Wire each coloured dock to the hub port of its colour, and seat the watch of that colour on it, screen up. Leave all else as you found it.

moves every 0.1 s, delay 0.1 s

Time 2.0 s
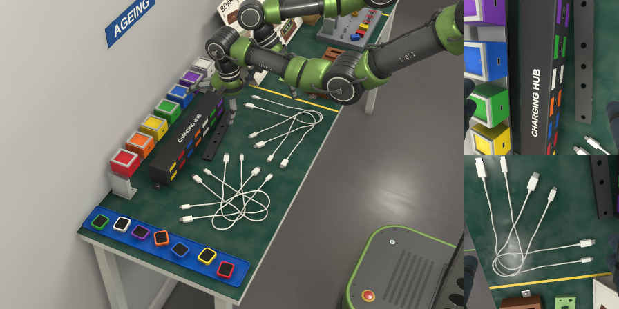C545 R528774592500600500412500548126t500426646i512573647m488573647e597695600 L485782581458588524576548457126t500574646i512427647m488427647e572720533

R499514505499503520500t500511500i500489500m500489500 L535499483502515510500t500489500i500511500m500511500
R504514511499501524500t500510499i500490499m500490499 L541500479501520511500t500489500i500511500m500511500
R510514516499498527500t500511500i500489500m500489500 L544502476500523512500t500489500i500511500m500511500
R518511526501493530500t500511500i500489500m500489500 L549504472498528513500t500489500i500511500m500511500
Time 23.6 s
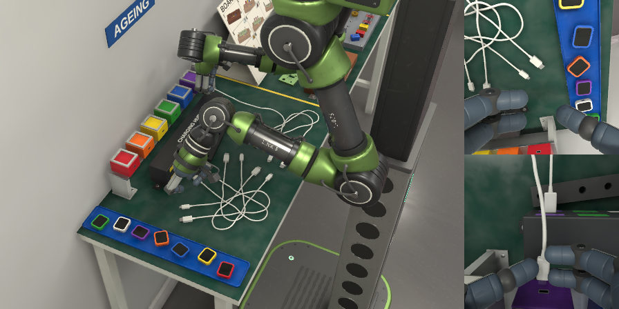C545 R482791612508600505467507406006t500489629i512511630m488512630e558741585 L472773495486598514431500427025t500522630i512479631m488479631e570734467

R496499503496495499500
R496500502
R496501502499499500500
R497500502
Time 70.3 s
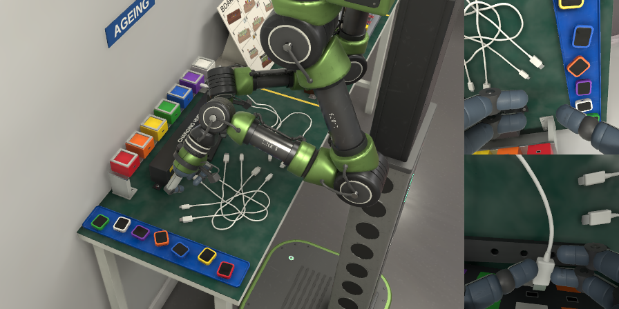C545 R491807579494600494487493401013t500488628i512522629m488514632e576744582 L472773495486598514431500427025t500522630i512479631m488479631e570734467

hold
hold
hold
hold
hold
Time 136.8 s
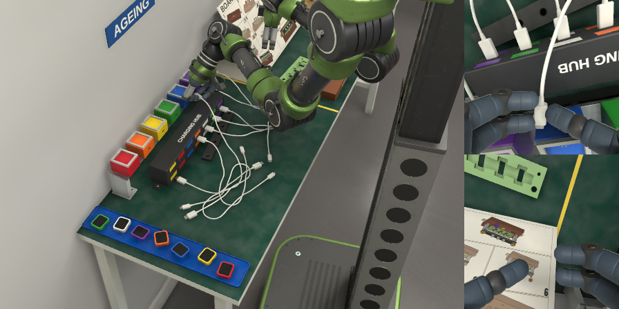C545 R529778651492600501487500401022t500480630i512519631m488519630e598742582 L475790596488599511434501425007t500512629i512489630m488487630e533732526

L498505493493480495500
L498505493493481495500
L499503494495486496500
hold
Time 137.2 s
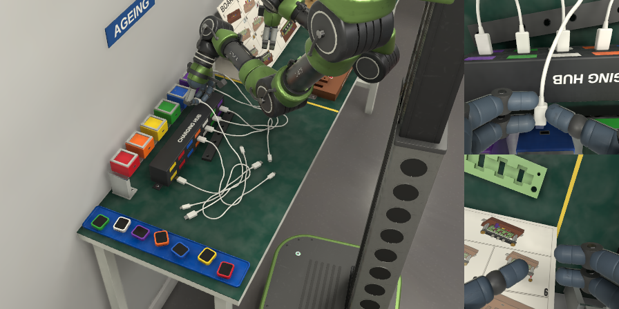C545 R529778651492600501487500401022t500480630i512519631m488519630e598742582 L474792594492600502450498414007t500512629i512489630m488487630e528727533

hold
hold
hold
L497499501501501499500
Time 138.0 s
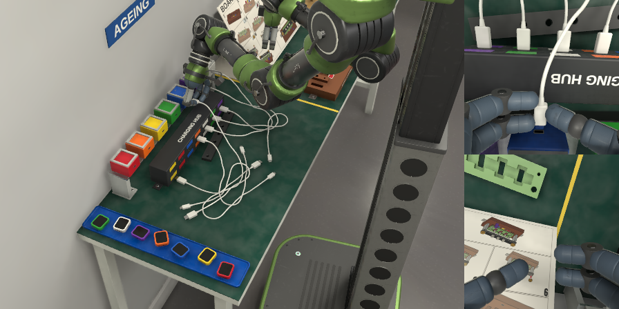C545 R529778651492600501487500401022t500480630i512519631m488519630e598742582 L472792594495600502452499412007t500512629i512489630m488487630e526725535

L496500501
hold
hold
hold
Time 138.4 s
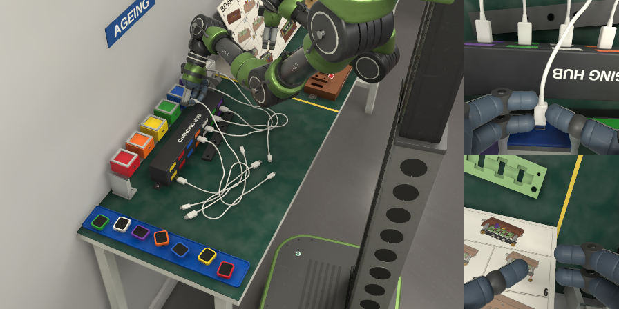C545 R530777651492600501487500401022t500480630i512519631m488519630e598742582 L471792595495600503453500412007t500512629i512488630m488487630e526724535

hold
L496499500501502500500t500494497i500505498m500505498
L494498501502503499500t500493496i500506497m500506497
L491497502503504499500
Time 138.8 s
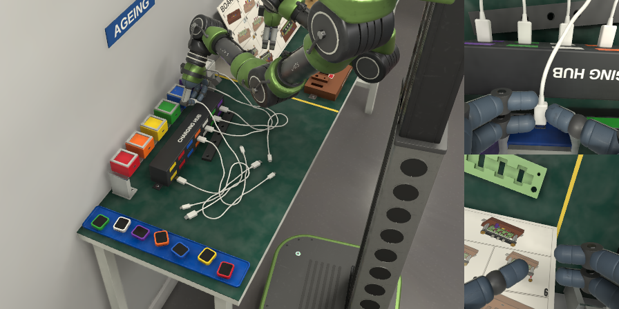C545 R530777651492600501487500401022t500480630i512519631m488519630e598742582 L471792595496600504451501413006t500511629i512488630m488488630e525724535

L490496503504505498500
L488496504505505499500
L486495505505505499500
hold
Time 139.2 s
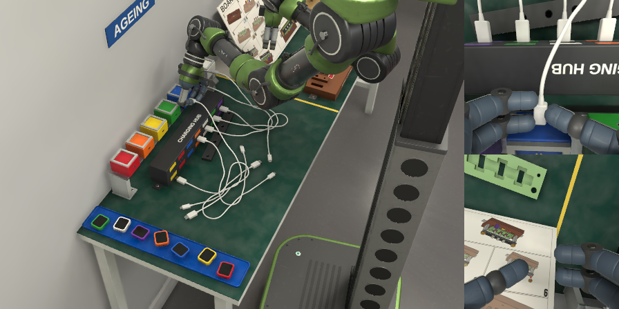C545 R530777650492600501487500401022t500480630i512519631m488519630e598742582 L470792595499600508445506417006t500511629i512488630m488487630e525725533

hold
hold
hold
L488496507
L489497508
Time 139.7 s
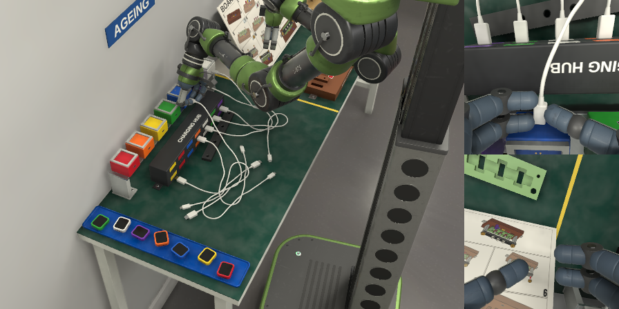C545 R530777650492600501487500401022t500480630i512519631m488519630e598742582 L470792595499600508444506417006t500511629i512488630m488487631e525725533

hold
L490497507
L495496504
L501496501t500495497i500505498m500504498
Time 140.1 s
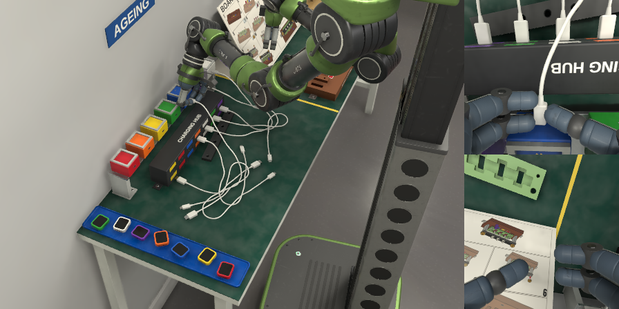C545 R530777650492600501487500401022t500480630i512519631m488519630e598742582 L470792595499600509444507417006t500511629i512488630m488488630e525726533

L503496500t500498499i500502499m500501499
Lt500501500i500499500m500499500
L502497500t500502500i500498500m500498500
Lt500503500i500497500m500496500
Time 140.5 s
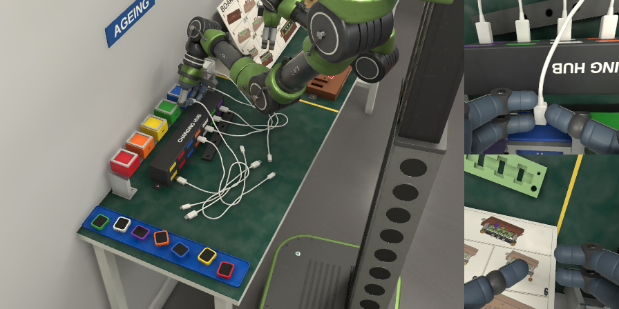C545 R529778651492600501487500401022t500480630i512519631m488519630e598742582 L470792595499600509445507417008t500512629i512487631m488487631e526727532

Lt500504500i500496500m500495500
Lt500507500i500495500m500493500
Lm500493500
Lt500504500i500497500m500494500
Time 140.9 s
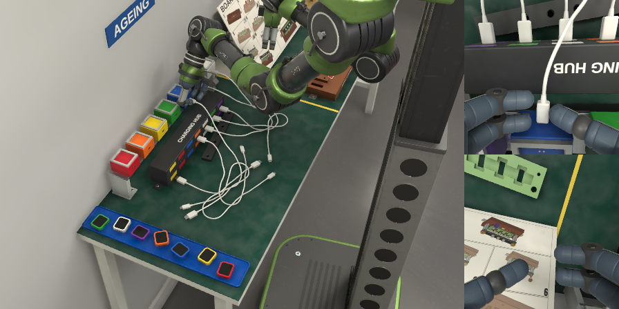C545 R530777651492600501487500401022t500480630i512519631m488519630e598742582 L471791596498600509445507417018t500518629i512483631m488482631e526727532

Lm500498500
hold
Lm500501500
Lm500501500
Lm500501500
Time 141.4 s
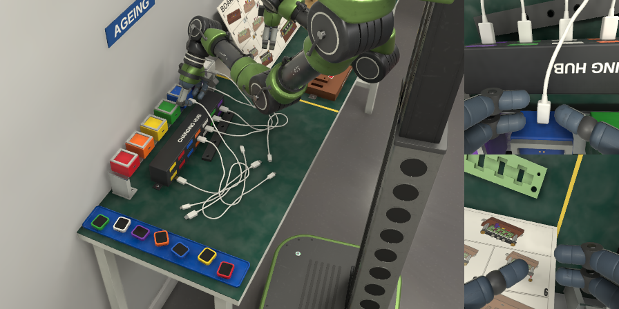C545 R529778651492600501487500401022t500480630i512519631m488519630e598742582 L471791596498600509445507417023t500520629i512481631m488480630e526727532

Lm500502500
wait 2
L502502497497499499500
L503505496495498498500t500496500i500504500m500504500
L503505496495498498500i500505500m500505500
Lt500495500i500505500m500505500
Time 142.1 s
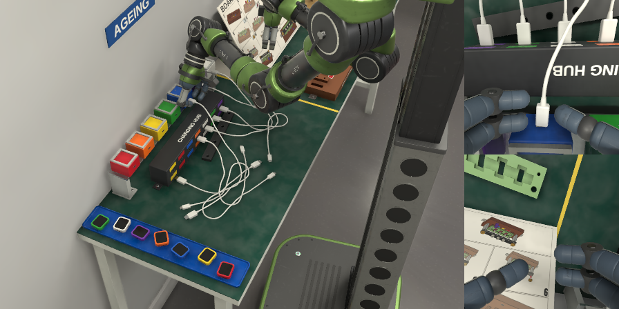C545 R529777651492600501487500401022t500480630i512519631m488519630e598742582 L471792595500600506446505416020t500519629i512482631m488482630e525725534

L502500498t500495500i500505500m500505500
Lt500495500i500505500m500505500
Lt500495500i500505500m500505500
Lt500501500i500505500m500501500
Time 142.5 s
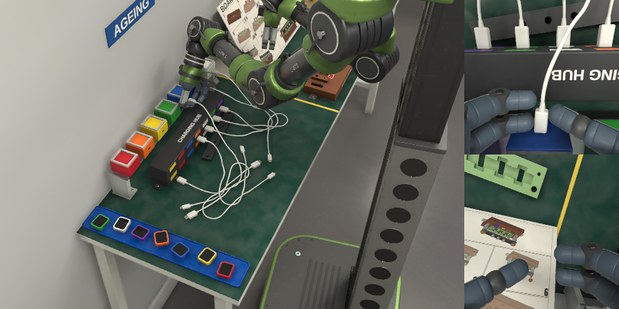C545 R529778651492600501487500401022t500480630i512519631m488519630e598742582 L471793595500600504447504415009t500513629i512488631m488487631e525725534

Li500505500
Li500506500
Li500506500
Lt500495498i500503498m500504498
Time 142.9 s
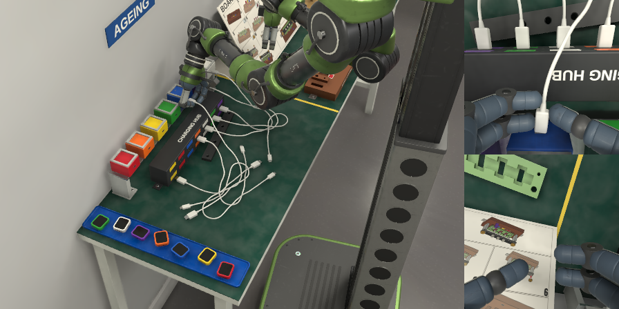C545 R529778651492600501487500401022t500480630i512519631m488519630e598742582 L471793595500600504447504415008t500515630i512493631m488488631e525725534

Lt500487492i500508494m500510495
Lt500480486i500513490m500515492
Lt500480484i500515489m500516490
Lt500481486m500515491
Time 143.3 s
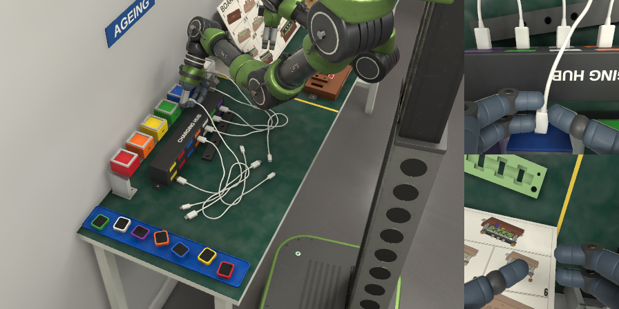C545 R529778651492600501487500401022t500480630i512519631m488519630e598742582 L471793595500600504447504415004t500512628i512494630m488490630e525725534

L500499501499497499500
L498498502499494498500
L496498503
L494497504
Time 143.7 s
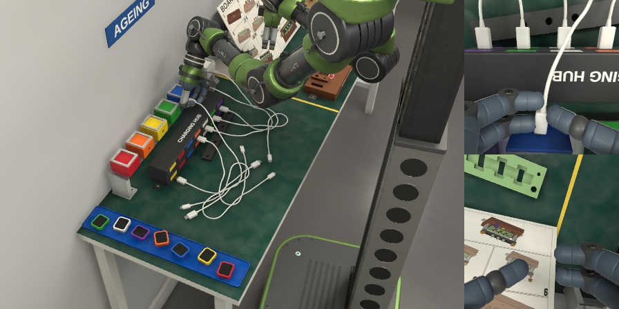C545 R530777651492600501487500401022t500480630i512519631m488519630e598742582 L471793595502600503450504413003t500512627i512494630m488490630e524723536

L491498505
L489497506
L487497506
L485496507
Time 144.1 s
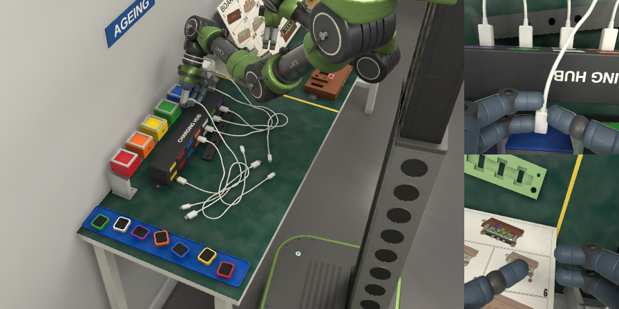C545 R530777650492600501487500401022t500480630i512519631m488519630e598742582 L471793595503600503452504413003t500512627i512494630m488490630e522721537

L485496507
hold
hold
hold
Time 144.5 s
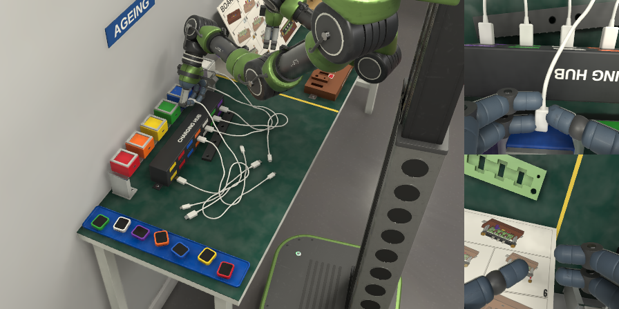C545 R530777650492600501487500401022t500480630i512519631m488519630e598742582 L471793595502600503451503413003t500512627i512493630m488490630e522721538

L494496502
L501496499
L502496498t500488492i500510493m500509494
Lt500499499i500498498m500499499
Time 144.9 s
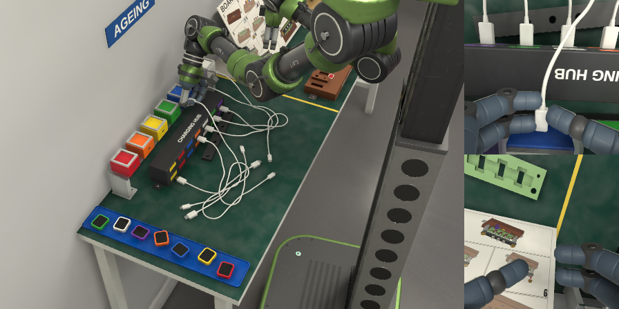C545 R530777651492600501487500401022t500480630i512519631m488519630e598742582 L471793595501600503452504413003t500512627i512493630m488490630e523723536

Lt500507502i500489500m500492501
Lt500509502i500488500m500491501
Lt500509502i500489500m500491500
Lt500505501i500495500m500493500
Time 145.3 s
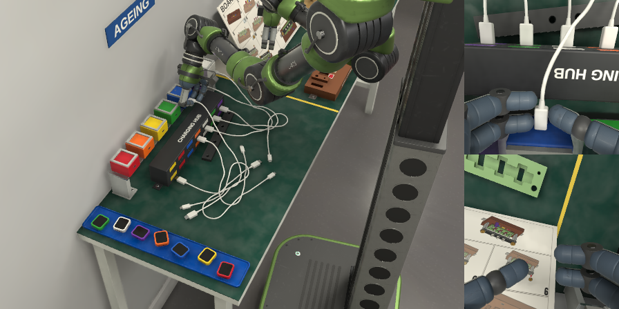C545 R529777651492600501487500401022t500480630i512519631m488519630e598742582 L471792595502600503452504413018t500518629i512483630m488483630e523723536

Lt500501500i500499500
Lm500500501
Lt500499500m500502500
hold
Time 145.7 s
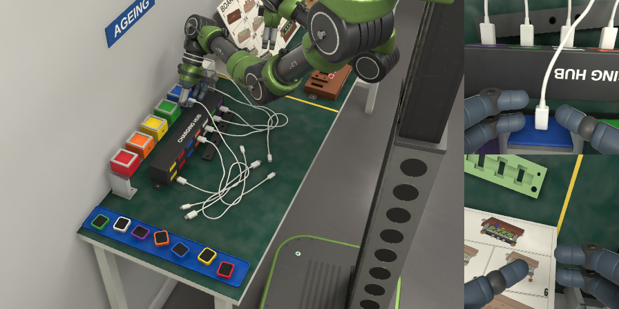C545 R529778651492600501487500401022t500480630i512519631m488519630e598742582 L471792595502600503451504413024t500521629i512481630m488479631e523723536

hold
hold
L506486496t500502500i500498500m500499500
L513474492
L521468478503504503500
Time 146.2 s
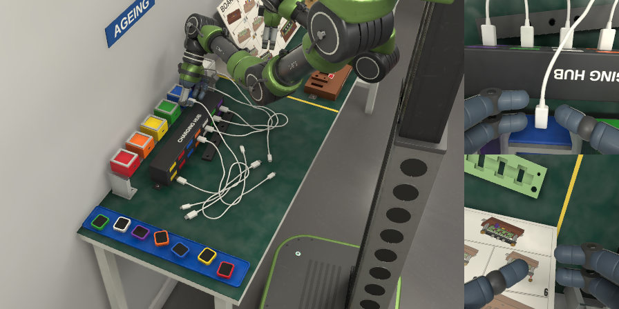C545 R529778651492600501487500401022t500480630i512519631m488519630e598742582 L472789595502600503452504413025t500521629i512480630m488480631e525724535

L525472461504507506500
L515482441502507505500
L500492429498504503500
L485500422494500499500
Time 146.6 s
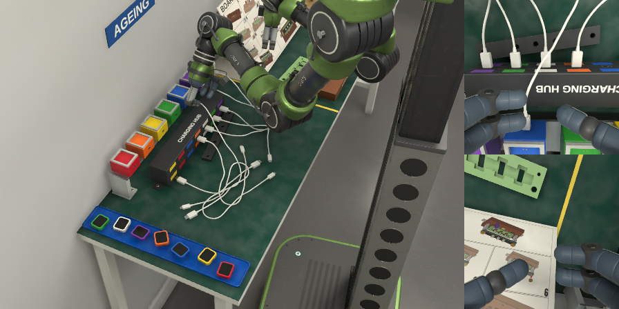C545 R530777651492600501487500401022t500480630i512519631m488519630e599742582 L477782576497600505445503416026t500522629i512479630m488479631e534736518

L479504421492499498500
L477505421493500498500
L478507422494502500500
L481518428496503502500
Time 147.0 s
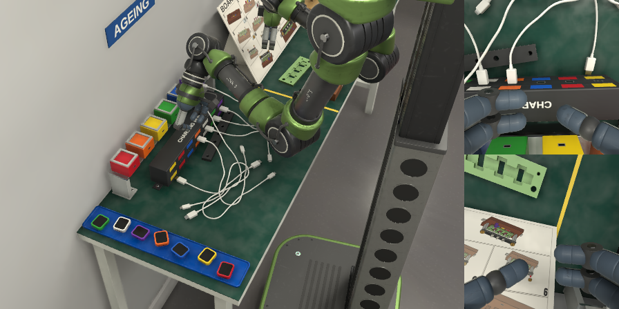C545 R529778651492600501487500401022t500480630i512519631m488519630e598742582 L470783553499600499446499416026t500522629i512479630m488479631e537740505

L484532438496503502500
L490547459497503502500
L495556479497503502500
L499555493
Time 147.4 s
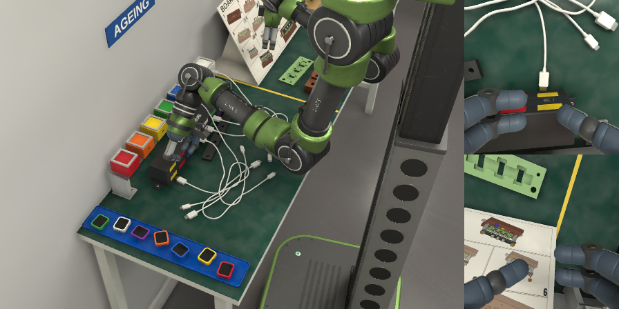C545 R529777650492600501487500401022t500480630i512519631m488519630e598742582 L465799537497600495442494419026t500522629i512479630m488479631e542742497

L500548498
L501531500
hold
hold
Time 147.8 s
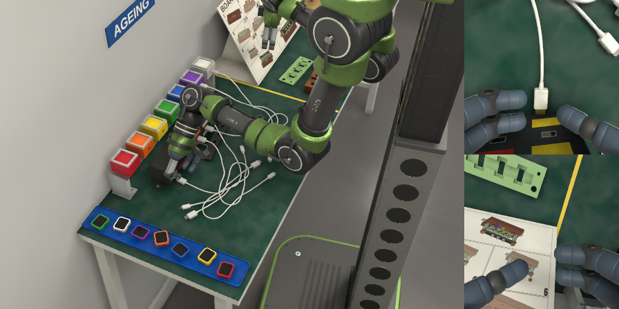C545 R529778651492600501487500401022t500480630i512519631m488519630e598742582 L465809537496600494442493419026t500522629i512479630m488479631e541742497

hold
hold
hold
L499508498500497501500
L499515497500495501500
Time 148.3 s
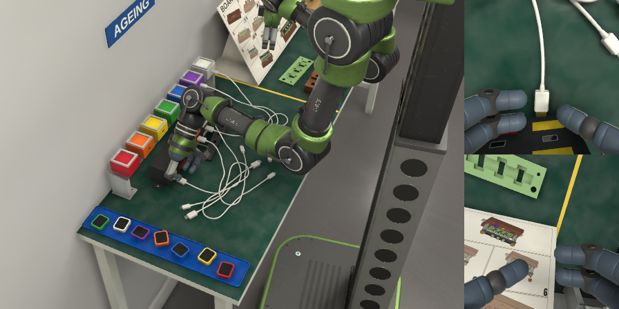C545 R529777651492600501487500401022t500480630i512519631m488519630e598742582 L465809537496600494442493419026t500522629i512479630m488479631e541742498

L499519497500495501500
L500517498
L500513499
L500509500
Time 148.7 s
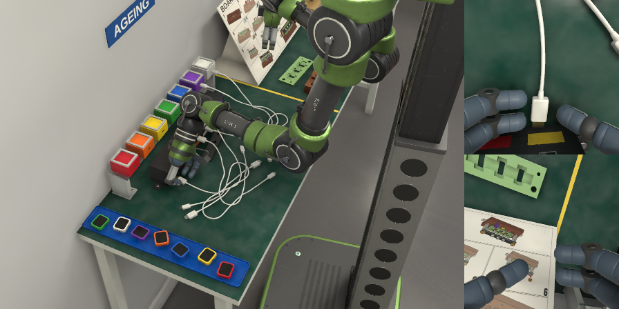C545 R529777651492600501487500401022t500480630i512519631m488519630e598742582 L465815536496600494446493416026t500522629i512479630m488479631e540742499

hold
hold
Li500500501
Lt500496500i500503501m500503501
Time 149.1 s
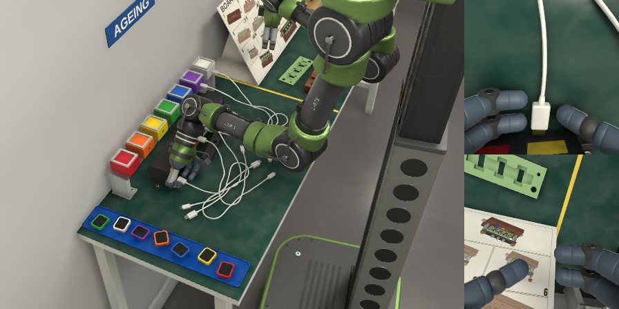C545 R530777651492600501487500401022t500480630i512519631m488519630e598742582 L465817536496600494446493416026t500522629i512479630m488480630e539741499

Lt500495500i500504501m500504501
Lt500495500
Lt500495500i500504500m500505500
Lt500495500i500504500m500505500
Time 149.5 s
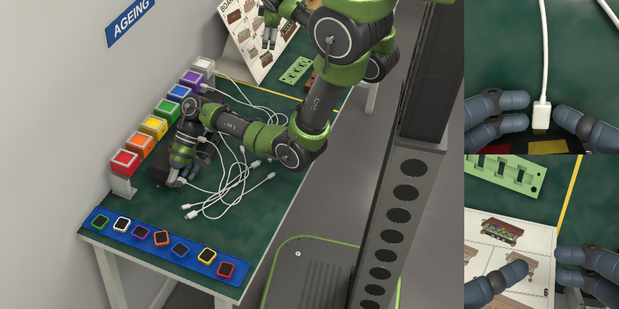C545 R529778651492600501487500401022t500480630i512519631m488519630e598742582 L465817536496600494446493416018t500517629i512482630m488483630e539741499

Lt500495500i500504500
L501501498t500501500i500504501m500500501
Lt500501500i500501501m500499500
Lt500498498i500501499m500502499
